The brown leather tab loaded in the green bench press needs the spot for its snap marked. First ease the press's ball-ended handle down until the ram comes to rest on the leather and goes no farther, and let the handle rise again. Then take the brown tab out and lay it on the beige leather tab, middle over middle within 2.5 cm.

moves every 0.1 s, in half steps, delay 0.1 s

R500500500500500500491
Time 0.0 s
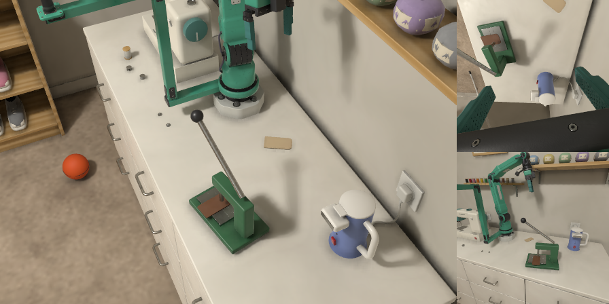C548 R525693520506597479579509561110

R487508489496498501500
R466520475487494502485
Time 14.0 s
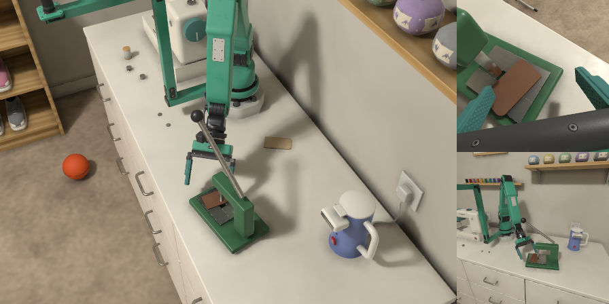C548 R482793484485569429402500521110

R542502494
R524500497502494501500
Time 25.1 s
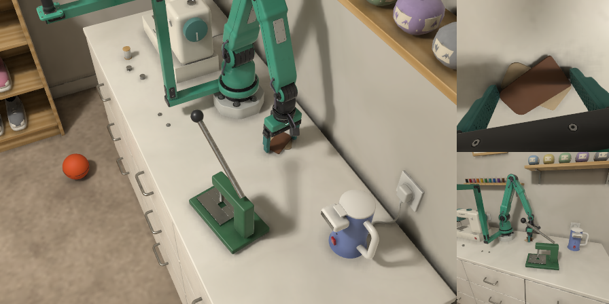C548 R537806538498600504415500448097

hold
hold
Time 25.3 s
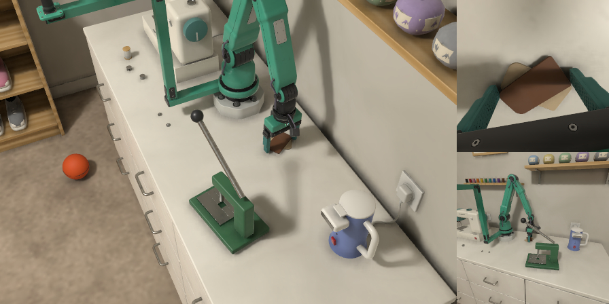C548 R538806538498600504415500448097

R500500500500500500514
hold
hold
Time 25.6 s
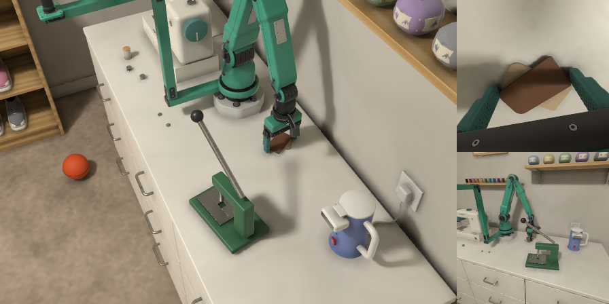C548 R538806538498600504415500448097

hold
R500488500
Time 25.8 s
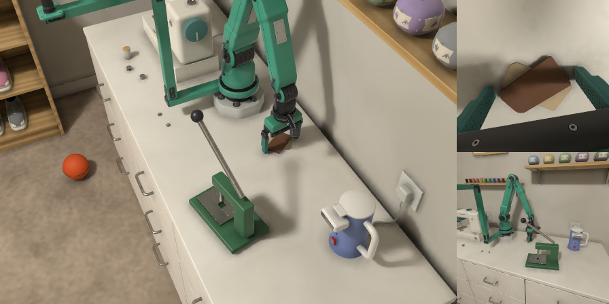C548 R538806538498600504415500448110

R500468500
R501440498498500499500
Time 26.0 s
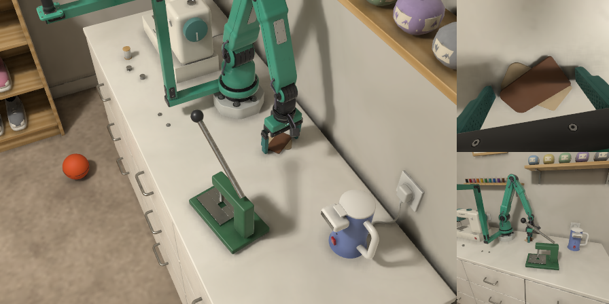C548 R538806538497600504415500448110

R501416498495500496500
R501398496490500493500
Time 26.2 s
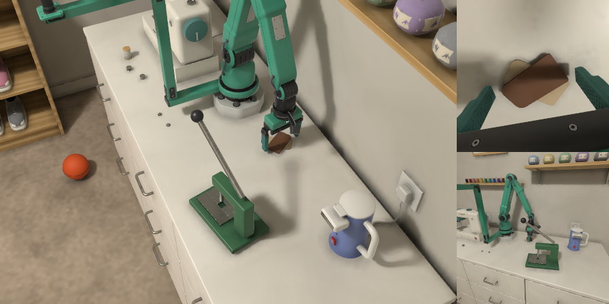C548 R538802538498600504415500448110

R501390496484500491500
R501392496483500488500
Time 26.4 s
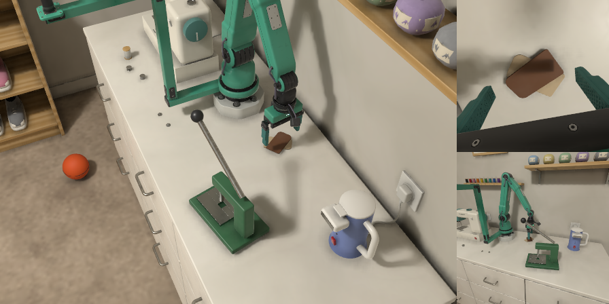C548 R538794538499600501415500448110

R501404496483500488500
R501426498486500491500
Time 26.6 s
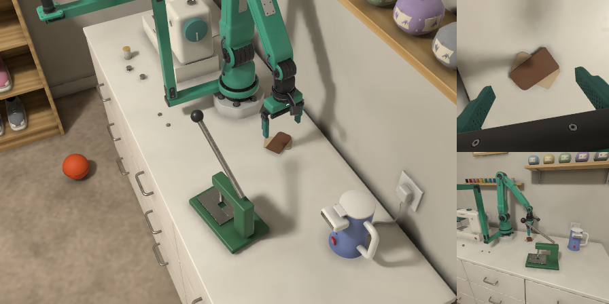C548 R538786537502600497415500448110

R501456498
hold
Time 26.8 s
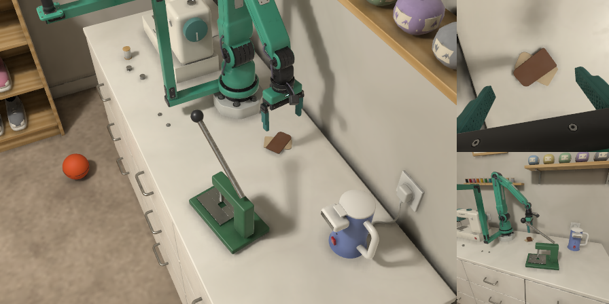C548 R538779537505600492415500448110

hold
hold
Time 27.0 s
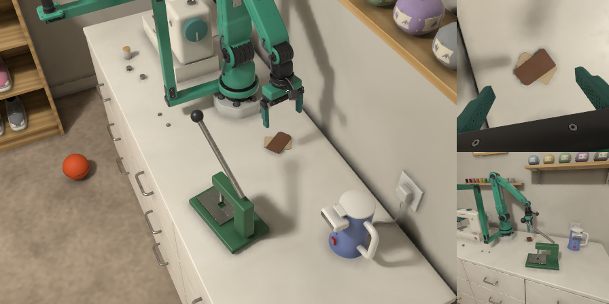C548 R538776537506599490415500448110

hold
hold
